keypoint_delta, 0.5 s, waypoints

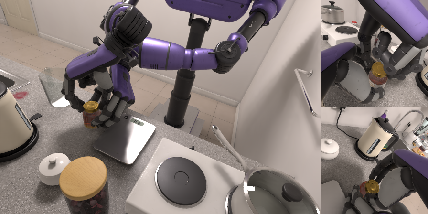R -201 472 546, 1 100 0, -99 1 -11, 49, tips 27 43 217, 42 117 219, 11 119 219, -17 75 98, -38 74 89. L -196 536 552, -53 70 -48, -63 5 78, 61, tips 25 -37 217, 41 -125 219, 11 -124 219, -17 -75 98, -39 -73 89. Camera 1489, 9 63 77, 99 -14 0

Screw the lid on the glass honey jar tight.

R500500500509499502490499500t500495500i500505500m500505501r500500500l501500500 L499500500510499487493500510t506465492i498515497m499517495r499500500l501501500
